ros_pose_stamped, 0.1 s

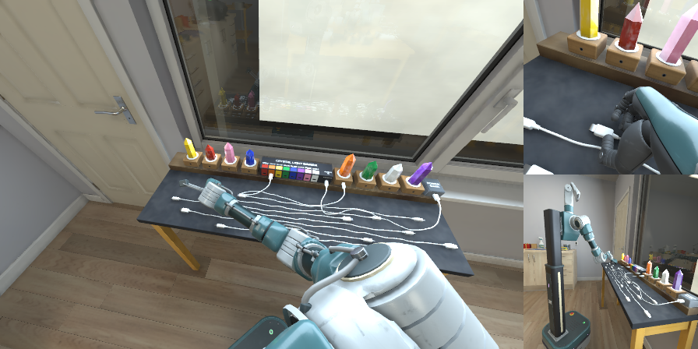R 656 -123 14, 31 32 -89, 72 -69 1, 12, tips 18 28 107, 17 66 108, 6 43 74, -10 40 66, -21 39 60. Base. Head -35 48. Camera 118 -48 693, 55 -38 -75, -57 -82 0
pose: {position: {x: 0.6564, y: -0.1232, z: 0.0136}, orientation: {x: -0.895, y: -0.382, z: -0.212, w: 0.087}}
gripper: {position: 0.0120}
thumb: {thumb_x: 0.0175, thumb_y: 0.0278, thumb_z: 0.1065}
index: {index_x: 0.0175, index_y: 0.0662, index_z: 0.1078}
middle: {middle_x: 0.0061, middle_y: 0.0433, middle_z: 0.0741}
ring: {ring_x: -0.0098, ring_y: 0.0397, ring_z: 0.0662}
little: {little_x: -0.0212, little_y: 0.0389, little_z: 0.0599}
base: {forward: 0.0000, left: 0.0000, turn_left: 0.000}
head: {pan: -0.608, tilt: 0.839}

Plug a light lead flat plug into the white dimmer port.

pose: {position: {x: 0.6557, y: -0.1229, z: 0.0079}, orientation: {x: -0.895, y: -0.382, z: -0.212, w: 0.087}}
gripper: {position: 0.0122}
thumb: {thumb_x: 0.0181, thumb_y: 0.0278, thumb_z: 0.1063}
index: {index_x: 0.0174, index_y: 0.0662, index_z: 0.1078}
middle: {middle_x: 0.0061, middle_y: 0.0435, middle_z: 0.0737}
ring: {ring_x: -0.0099, ring_y: 0.0397, ring_z: 0.0661}
little: {little_x: -0.0210, little_y: 0.0388, little_z: 0.0599}
base: {forward: 0.0000, left: -0.0001, turn_left: 0.000}
